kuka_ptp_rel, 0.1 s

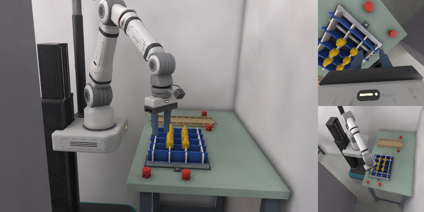R joints 50 19 104 1 57 -8, 383 -376 130, 1 0 -100, -67 -74 -1, 44. Torso joints 437. Camera 423 -1237 458, -6 96 -27, 100 6 2

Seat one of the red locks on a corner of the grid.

PTP_REL {A1 2.07, A2 1.45, A3 -1.71, A4 0.00, A5 0.25, A6 -2.07}
